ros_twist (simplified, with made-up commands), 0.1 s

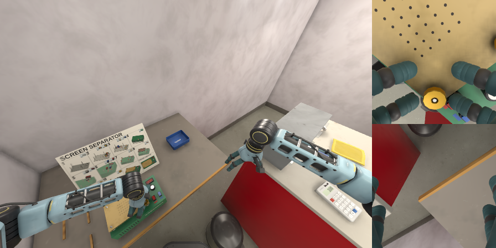R 419 -257 255, 0 0 -100, 0 100 0, 112, tips 19 -66 131, 19 66 131, -19 66 131, -19 -66 131. L 314 211 95, 1 9 -100, 99 -12 0, 29, tips 19 23 109, 19 -22 109, -19 -23 109, -19 23 109. Base. Head 0 43. Camera 136 0 776, 73 0 -68, 0 -100 0

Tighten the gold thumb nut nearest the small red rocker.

right_twist: {linear: {x: 0.000, y: 0.000, z: 0.000}, angular: {x: 0.00, y: 0.00, z: 0.00}}
right_gripper: {position: 0.112}
right_thumb: {thumb_x: 0.000, thumb_y: 0.000, thumb_z: 0.000}
right_index: {index_x: 0.000, index_y: 0.000, index_z: 0.000}
right_middle: {middle_x: 0.000, middle_y: 0.000, middle_z: 0.000}
right_ring: {ring_x: 0.000, ring_y: 0.000, ring_z: 0.000}
left_twist: {linear: {x: -0.041, y: -0.013, z: 0.004}, angular: {x: 0.00, y: 0.00, z: 1.97}}
left_gripper: {position: 0.029}
left_thumb: {thumb_x: 0.000, thumb_y: 0.000, thumb_z: 0.000}
left_index: {index_x: 0.000, index_y: 0.000, index_z: 0.000}
left_middle: {middle_x: 0.000, middle_y: 0.000, middle_z: 0.000}
left_ring: {ring_x: 0.000, ring_y: 0.000, ring_z: 0.000}
cmd_vel: {linear: {x: 0.000, y: 0.000}, angular: {z: 0.00}}
head: {pan: 0.00, tilt: 0.00}
